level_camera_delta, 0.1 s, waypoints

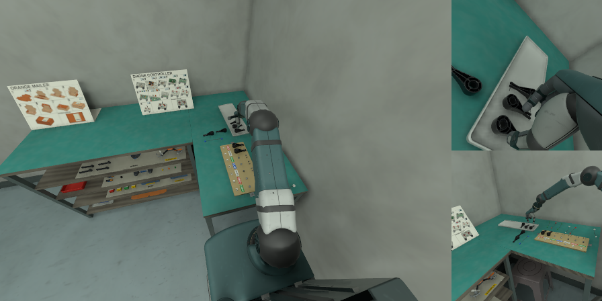R 83 672 823, 6 100 1, -14 0 99, 22, tips 15 21 124, 15 73 126, 6 43 74. Base. Head -14 49. Camera 746, 0 75 66, 100 0 0

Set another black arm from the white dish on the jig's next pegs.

R497520499500500500501t500499500i500500500m500500500 B500500500 E498500
